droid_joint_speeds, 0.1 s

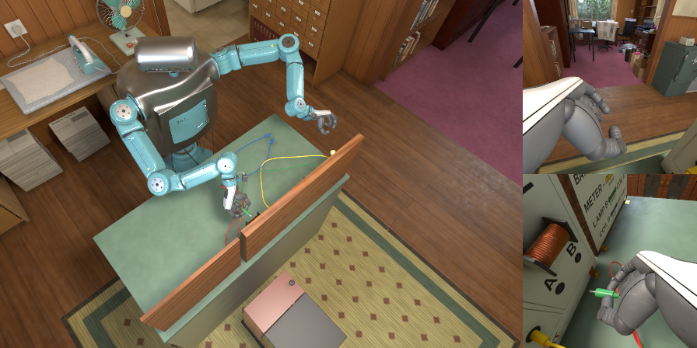R joints 73 10 -50 89 17 -110 150, 659 -99 129, 62 36 -70, 4 -90 -42, 1, tips 17 34 106, 19 56 108, 7 45 63. L joints 125 58 -125 106 -139 83 -14, 625 442 160, 70 6 -71, 7 -100 -1, 14, tips 17 -26 107, 17 -68 108, 6 -43 75. Torso joints 202. Base. Camera 1050 -445 1294, -35 37 -86, 68 74 4

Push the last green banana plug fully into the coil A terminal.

[0.05, -0.23, 0.07, -0.70, -0.08, 0.50, 0.05, 1.00, 0.000, 0.000, 0.000, 0.000, 0.000, 0.000, 0.000, 0.000, 0.000, 0.00, 0.00, 0.00, 0.01, 0.00, 0.01, 0.00, 0.85, 0.000, 0.000, 0.000, 0.000, 0.000, 0.000, 0.000, 0.000, 0.000, 0.000, 0.000, 0.000, 0.00]
